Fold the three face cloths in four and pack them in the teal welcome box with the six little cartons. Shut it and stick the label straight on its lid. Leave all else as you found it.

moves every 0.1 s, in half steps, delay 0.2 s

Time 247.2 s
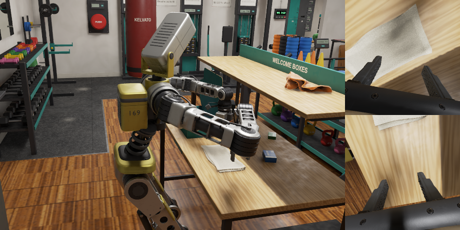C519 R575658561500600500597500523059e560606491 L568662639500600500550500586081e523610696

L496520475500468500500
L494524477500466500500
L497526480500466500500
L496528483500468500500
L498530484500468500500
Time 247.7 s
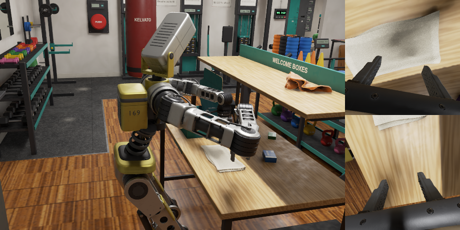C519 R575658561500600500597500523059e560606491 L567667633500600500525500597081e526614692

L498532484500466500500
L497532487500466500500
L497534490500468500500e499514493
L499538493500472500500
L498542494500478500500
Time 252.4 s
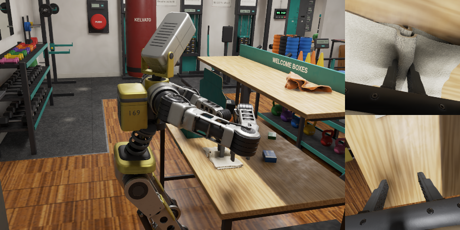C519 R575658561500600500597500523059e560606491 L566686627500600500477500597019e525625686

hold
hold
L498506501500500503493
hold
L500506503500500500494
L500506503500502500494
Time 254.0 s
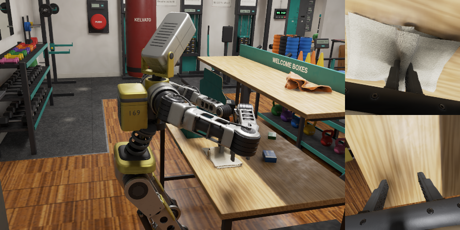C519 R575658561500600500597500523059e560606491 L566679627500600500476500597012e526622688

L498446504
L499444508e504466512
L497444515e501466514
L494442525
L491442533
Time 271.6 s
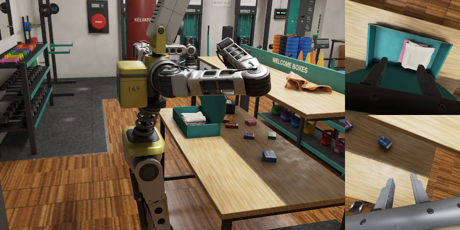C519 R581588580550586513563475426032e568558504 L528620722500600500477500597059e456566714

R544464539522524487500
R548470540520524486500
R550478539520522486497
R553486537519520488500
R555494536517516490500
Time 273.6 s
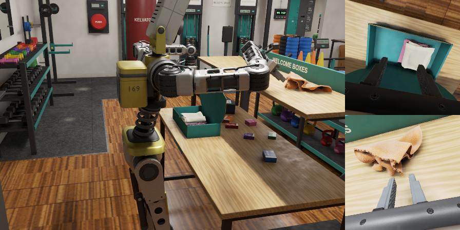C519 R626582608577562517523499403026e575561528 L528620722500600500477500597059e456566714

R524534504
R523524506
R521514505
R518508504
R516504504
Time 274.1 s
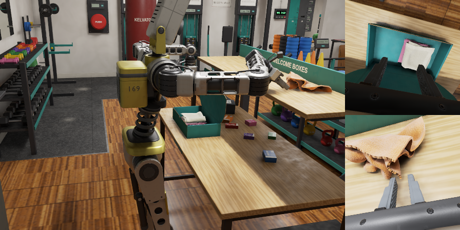C519 R632590609577562517523499403022e575566529 L528620722500600500477500597059e456566714

R518502504e499492504
R518500504e500492508
R518500504
R512500503
R508500502
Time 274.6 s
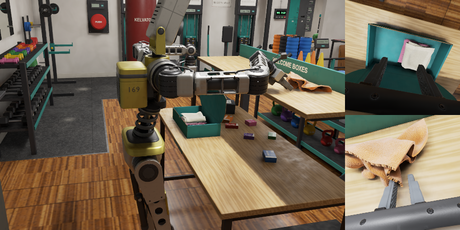C519 R636591610577562517523499403022e575566531 L528620722500600500477500597059e456567714

R504500501
hold
hold
R502500500500500500496
R506500501
hold
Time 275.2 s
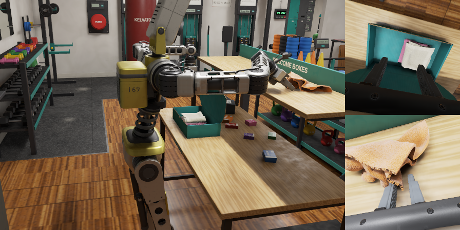C519 R638591610577562517523499403022e575566532 L528620722500600500477500597059e456567714

hold
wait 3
R500500500500500500494
hold
hold
hold
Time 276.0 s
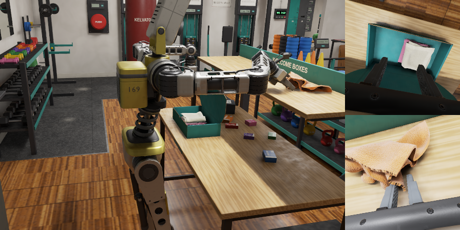C519 R639591610577562517523499403015e575566533 L528620722500600500477500597059e456567714

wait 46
R500500500500500500496
hold
hold
R500500500500500500497
hold
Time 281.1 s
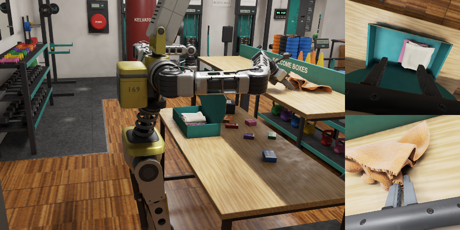C519 R639591610577562517523499403007e575566533 L528620722500600500477500597059e456567714

R500500500500500500505
R500500500500500500495
hold
hold
hold
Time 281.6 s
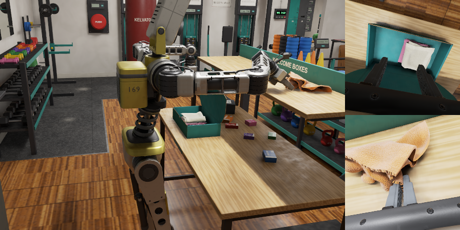C519 R639591610577562517523499403003e575566533 L528620722500600500477500597059e456567714

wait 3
R493490496
R483480492
R477472486
R473468483
R469466482
R467468484
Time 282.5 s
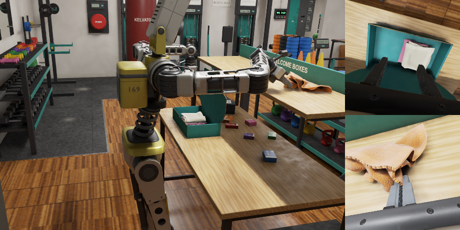C519 R636588609577562518523499403003e575564530 L528620722500600500477500597059e456567714

R465470483
R465472483500500502500
R463474483
R463474483500500502500
R461476482499500504500
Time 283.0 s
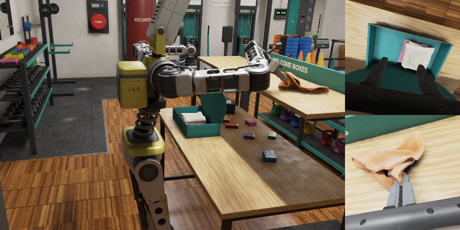C519 R627579604577562517523499403003e574560525 L528620722500600500477500597059e456567714

R461476484
R459476484500500502500
R461480484500500502500
R468486486
R478490491
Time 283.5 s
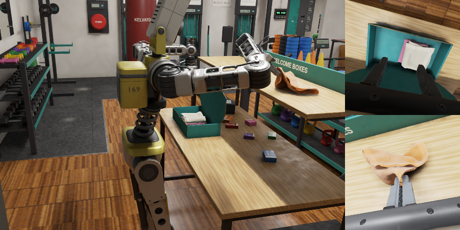C519 R616573600575563517523500403003e573557521 L528620722500600500477500597059e456567714

R489494495
R496498499
hold
hold
hold
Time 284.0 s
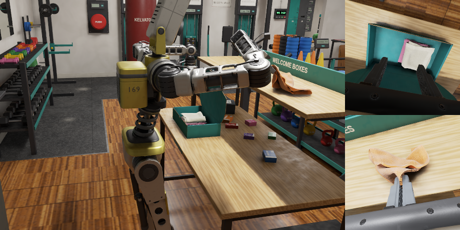C519 R611570598575564517523500403003e572555519 L528620722500600500477500597059e456567714

hold
R495484497497496503500
R486464490493494504500
R479448483490492506500
R474442481488490507500
R472440479488490507500
R470444478486490507500e487458493
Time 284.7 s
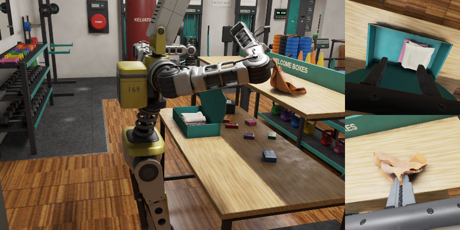C519 R608562595572568517527495404003e571551518 L528620722500600500477500597059e456567714

R469450476486490507500e482452488
R467458476488488507500e477452482
R467468476488488507500e474456479
R467472476486488509500e474458479
R461478472483484510500e473462477
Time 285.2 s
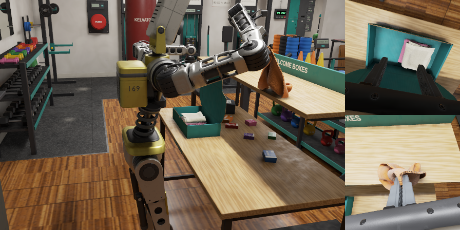C519 R598548589565575516539486409003e566538515 L528620722500600500477500597059e456566714

R454486470483478512500e472468471
R448490467483476512500e467468465
R445488464483476512500e463466466
R443490464480476514500e461468466
R443492464480476514500e460470470
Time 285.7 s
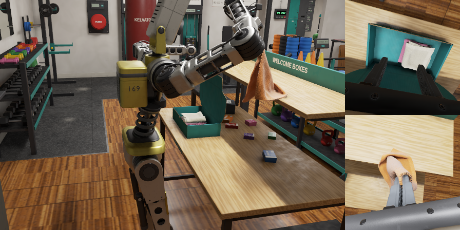C519 R586544580554583515557477421003e557528507 L528620722500600500477500597059e456566714

R446494467480474514500e463474473
R454494468482474514500e470480478
R467496476482476514500e476482488
R479500483483476512500e482486496
R490506491485474511500e494496499
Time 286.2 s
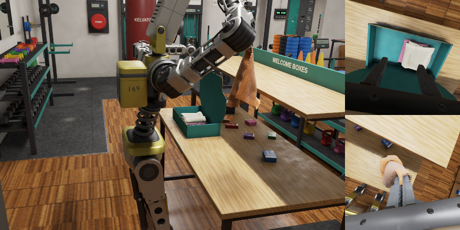C519 R574542572541590511574473439003e550523501 L528620722500600500477500597059e456566714

R495510495489472510500
R499518494492472508500
R499524494492474508500
R499532496492474508500
R499540498492472508500
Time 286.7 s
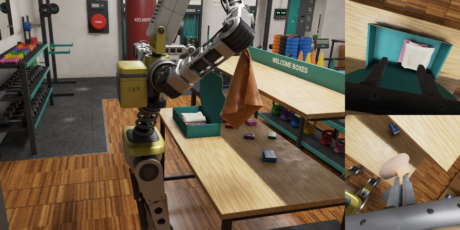C519 R571545570531595509589475462003e549523500 L528620722500600500477500597059e456566714

R501548496492472508500
R503552497490472508500
R503558497490472508500
R505564497491472510500
R507570496491474510500e514530491
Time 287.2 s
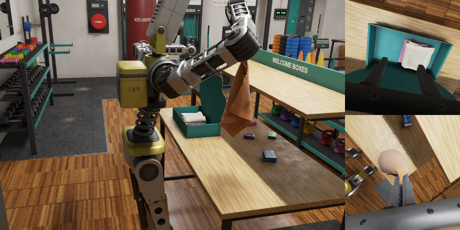C519 R572557569521597507597480488003e553529498 L528620722500600500477500597059e456566714

R509574496492474508500
R511578496492472508500
R513580497492472508500
R511566498494478507500
R508546500495486503500
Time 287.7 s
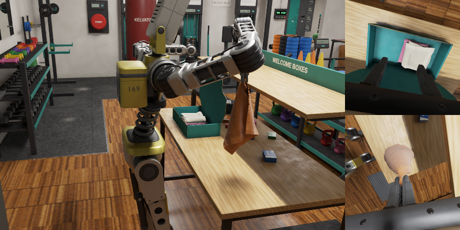C519 R574577568511599504598488514003e558538496 L528620722500600500477500597059e456566714

R504522499498494501500
hold
hold
R500500500
hold
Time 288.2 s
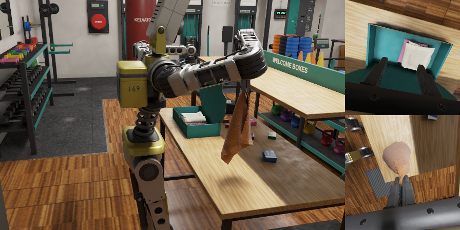C519 R575585568508600502597491523003e560543496 L528620722500600500477500597059e456566714

E499501
E492516
E477545
R500500500500498500500 E462577
E451597
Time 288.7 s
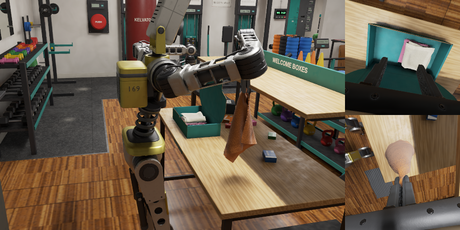C519 R575585568508600502597491522003e560543496 L528620722500600500477500597059e456566714

E451598
E462576
hold
hold
hold
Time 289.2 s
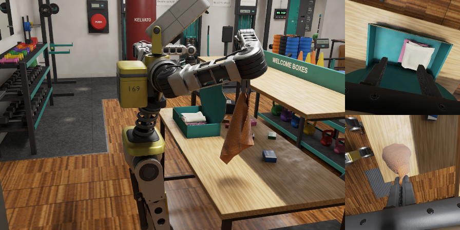C519 R575585568508600502597491523003e560543496 L528620722500600500477500597059e456566714

hold
hold
hold
hold
hold
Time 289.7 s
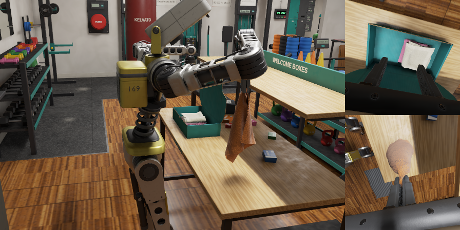C519 R575585568508600502597491523003e560543496 L528620722500600500477500597059e456566714

hold
hold
hold
hold
hold
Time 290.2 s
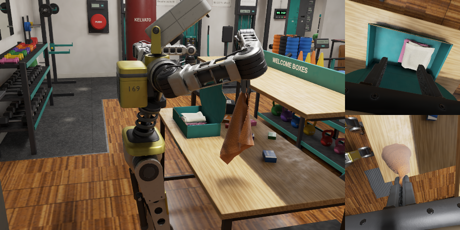C519 R575585568508600502597491523003e560543496 L528620722500600500477500597059e456566714

hold
hold
hold
hold
hold
